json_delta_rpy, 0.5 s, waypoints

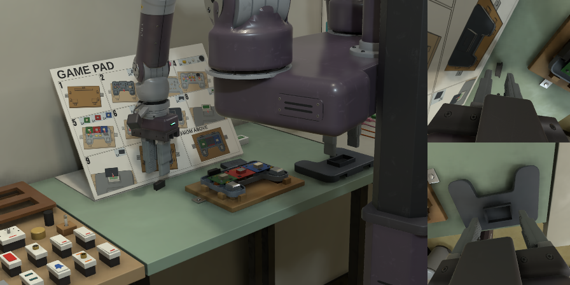R 156 -305 61, 0 0 -100, -20 -98 0, 72. L 439 9 49, 0 0 -100, -99 -10 0, 26. Base. Camera -493 962 546, 60 -74 -32, -78 -62 -4

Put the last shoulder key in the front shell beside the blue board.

{"right": {"position": {"x": 0.0, "y": -0.1, "z": -0.1}}, "left": {"position": {"x": -0.1, "y": 0.7, "z": -26.3}, "rotation": {"roll": -0.4, "pitch": 0.1, "yaw": 0.5}}, "base": {"forward": 0.1, "left": 0.0, "turn_left": 0.0}}
